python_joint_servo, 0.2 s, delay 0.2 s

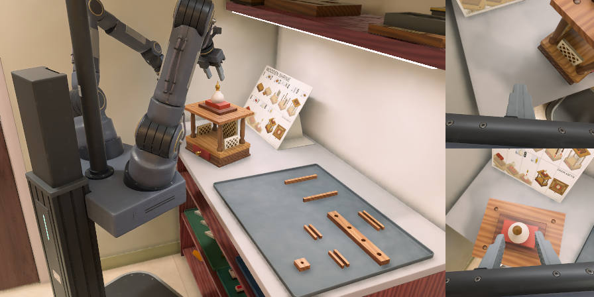R joints -32 18 7 99 140 -52 44, 479 -21 330, 51 10 -86, 19 -98 0, 46. L joints 13 23 2 100 9 38 109, 528 246 187, 36 -36 -86, -76 -65 -4, 0. Torso joints 542. Base. Camera -566 -1025 707, 67 61 -42, 68 -73 1
right.servo_j([-0.557, 0.315, 0.122, 1.726, 2.449, -0.912, 0.765])
right.gripper.move(0.046)
left.servo_j([0.232, 0.399, 0.040, 1.738, 0.152, 0.659, 1.903])
left.gripper.move(0.000)
torso.move(0.542)
base.move(0.000, 0.000, 0.000)

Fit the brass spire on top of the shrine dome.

right.servo_j([-0.586, 0.079, 0.164, 1.912, 2.494, -0.986, 0.784])
right.gripper.move(0.070)
left.servo_j([0.232, 0.401, 0.040, 1.737, 0.151, 0.659, 1.903])
